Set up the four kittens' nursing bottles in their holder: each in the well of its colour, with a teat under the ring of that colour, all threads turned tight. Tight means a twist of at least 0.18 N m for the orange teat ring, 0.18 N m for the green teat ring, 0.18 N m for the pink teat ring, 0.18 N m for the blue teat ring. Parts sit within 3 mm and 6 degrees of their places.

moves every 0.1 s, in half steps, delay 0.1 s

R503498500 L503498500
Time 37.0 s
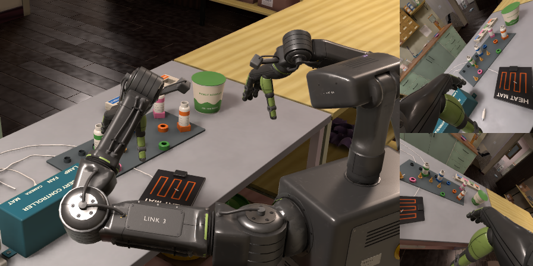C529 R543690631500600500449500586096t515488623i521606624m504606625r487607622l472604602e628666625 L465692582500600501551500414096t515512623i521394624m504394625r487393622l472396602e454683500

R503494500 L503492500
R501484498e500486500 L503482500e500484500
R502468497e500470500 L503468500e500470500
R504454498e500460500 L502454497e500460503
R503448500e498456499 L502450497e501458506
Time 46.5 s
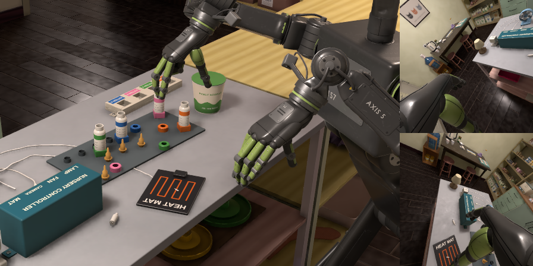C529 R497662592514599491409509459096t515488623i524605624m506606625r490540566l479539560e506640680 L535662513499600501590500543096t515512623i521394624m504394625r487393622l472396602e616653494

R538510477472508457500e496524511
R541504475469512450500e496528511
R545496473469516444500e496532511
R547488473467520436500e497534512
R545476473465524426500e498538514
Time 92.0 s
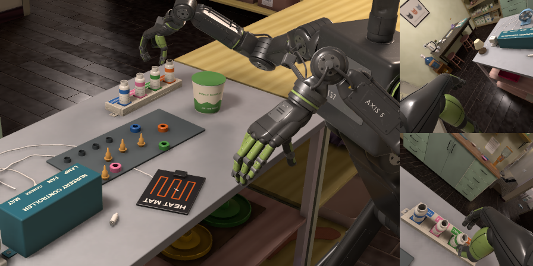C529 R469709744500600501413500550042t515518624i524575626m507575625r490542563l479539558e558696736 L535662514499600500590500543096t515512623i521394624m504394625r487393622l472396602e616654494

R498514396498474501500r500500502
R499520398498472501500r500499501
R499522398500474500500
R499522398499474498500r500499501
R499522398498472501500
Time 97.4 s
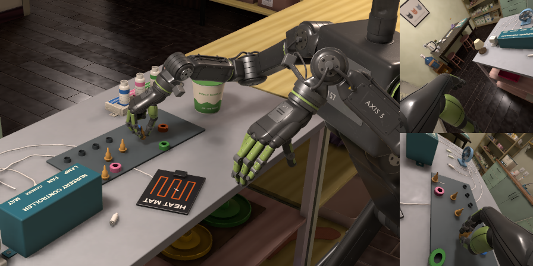C529 R467732674500600500402500482004t514536624i524553625m506559626r491540559l479539554e548702728 L535662513499600501590500543096t515512623i521394624m504394625r487393622l472396602e616654494

R516466596500516500500
R515470598502514499500
R515470598502516499500i498495498r499501499l500501499
R517470598500516500500
R518472599500516500500
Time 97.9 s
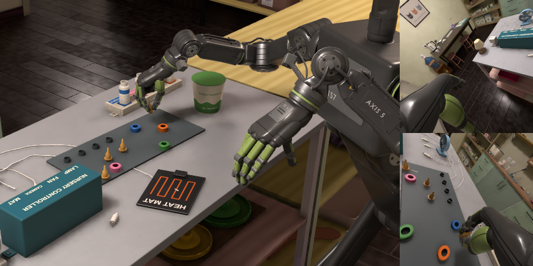C529 R471723700500600500400500497004t514536624i524553625m506558626r490541557l479541552e560698736 L535662514499600501590500543096t515512623i521394624m504394625r487393622l472396602e616654494

R516472600500516500500r500501499l500501499
R516470600502516499500
R518470599502516499500
R517472598500516500500i499496498r500501499
R517472598500516500500t503511497i499495498
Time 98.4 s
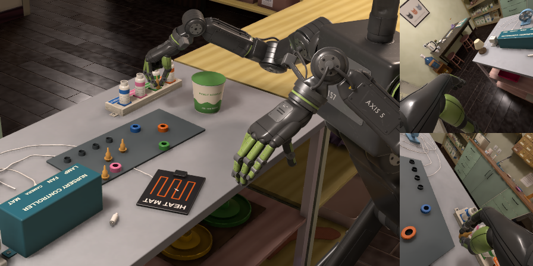C529 R475716728500600499401500512004t514536624i524553625m506558626r490542556l478542551e567699738 L535662514499600500590500543096t515512623i521394624m504394625r487393622l472396602e616654494

R518470599502516499500
R516470600503516501500
R515472598503516501500m499492496
R518474599502516499500e499478512
R517478598500516500500e499476512
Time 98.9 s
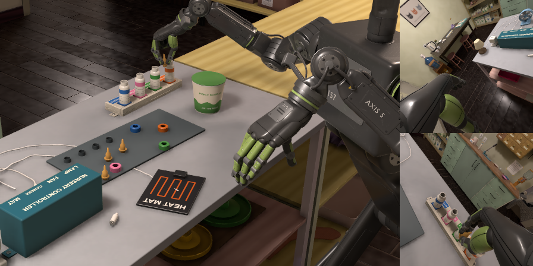C529 R480708758500600500404500528004t515536624i524553625m506558626r490543555l478542551e568695740 L535662514499600500590500543096t515512623i521394624m504394625r487393622l472396602e616654494

R515494583500516500500
R511510565503516501500
R508522538503512501500
R504524514502508499500
R501514502
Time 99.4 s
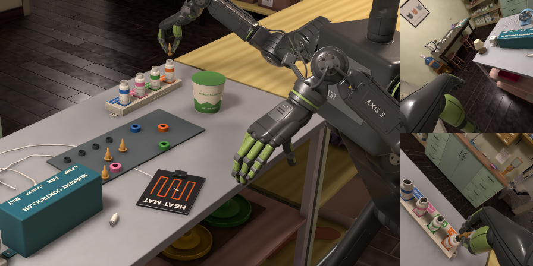C529 R482711773500600500408500539004t515536624i524553625m506558626r490543555l478542551e568694740 L535662514499600500590500543096t515512623i521394624m504394625r487393622l472396602e616654494

R502502499501502502500
hold
hold
hold
hold
hold
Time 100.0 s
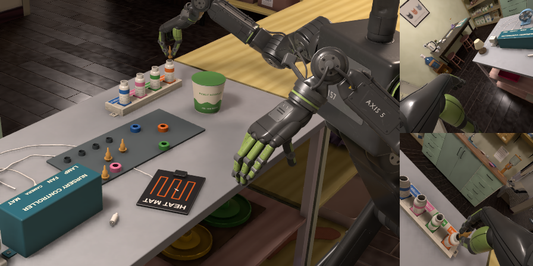C529 R482712773500600500408500540004t515536624i524553625m506558626r490543555l478542551e568695740 L535662514499600500590500543096t515512623i521394624m504394625r487393622l472396602e616654494

R503496497
hold
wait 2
R502500499501500502500
R501504497505500507500
R501506497506500508500
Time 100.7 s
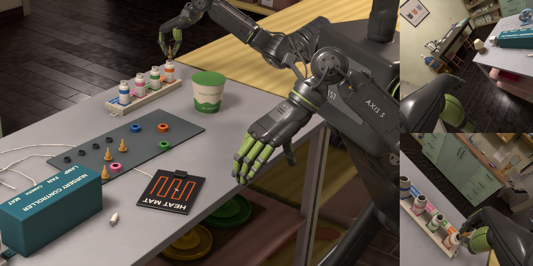C529 R482713773498600502408497540004t515536624i524553625m506558626r490543555l478542551e569696740 L535662514499600500590500543096t515512623i521394624m504394625r487393622l472396602e616654494

R502506499504500505500
R502508499
R502510499
R502508499
R502508499
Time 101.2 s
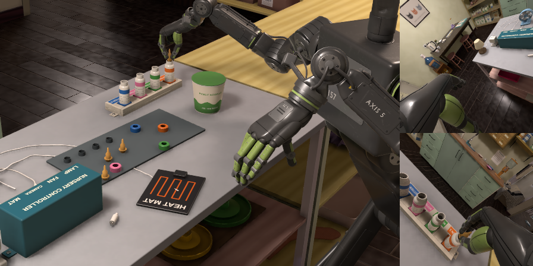C529 R482716773496600503408495540004t515536624i524553625m506558626r490543555l478542551e571698739 L535662514499600500590500543096t515512623i521394624m504394625r487393622l472396602e616654494

R504508498
R503508497
R504510498
R502496499
hold
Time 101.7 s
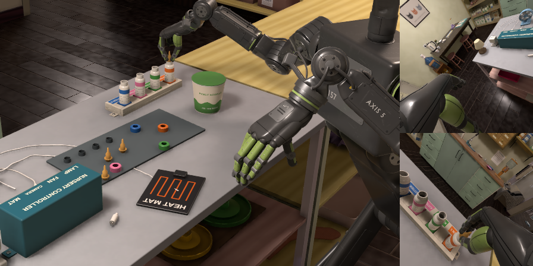C529 R482717773495600504408494540004t515536624i524553625m506558625r490543555l478542551e571699738 L535662513499600500590500543096t515512623i521394624m504394625r487393622l472396602e616654494

hold
hold
R504498498t501511496m500492496
hold
Rt500507498i499496499m500495498
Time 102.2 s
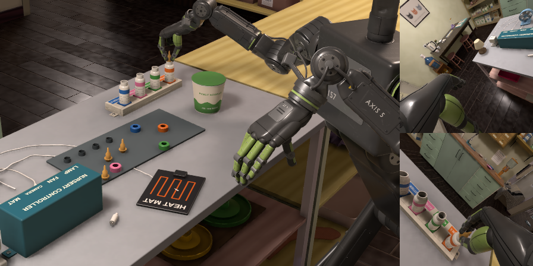C529 R482717773496600504408495540004t515536624i524553625m506558625r490543555l478542551e571699738 L535662514499600500590500543096t515512623i521394624m504394625r487393622l472396602e616654494

R502496499t500502500i500499500m500499500
Rt500498500i500502500m500502500
Rt501496500i500504500m500504500
Rt501493500i500509500m500507500r500500501l500500501
R504494498t500489500i500515500m500509500r500499504l500498504
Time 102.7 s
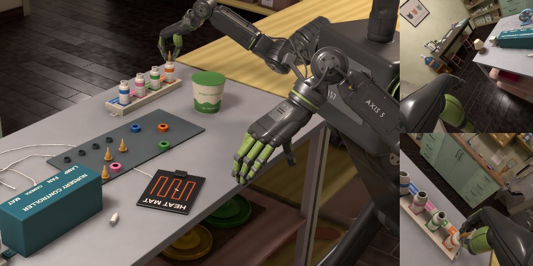C529 R482717773496600503408495540009t515534624i524555625m506561626r490543555l478542551e571699738 L535662514499600500590500543096t515512623i521394624m504394625r487393622l472396602e616654494

R503488497t500493500i500511500m500506500r500497505l500499503
R499474494496500495500r500498506l501498505
R495464485492498492500l500500503
R490462457495494493500l500500503
R485470430498490496500r500500502l500500502
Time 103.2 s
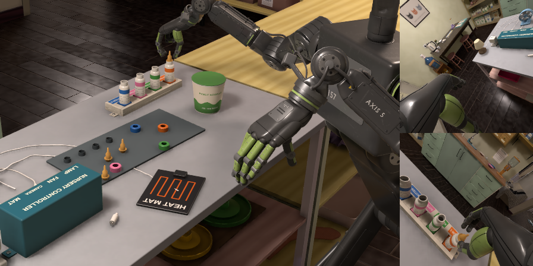C529 R480711769500600500408500538027t515525624i524568625m506568626r490540563l478540557e568695740 L535662514499600500590500543096t515512623i521394624m504394625r487393622l472396602e616653494

R481486412500488500500r500500502
R479502402500488500500r500500502
R480510400500488500500r500500502l501500501
R479512402500488500500
R479514402498488501500e488498499
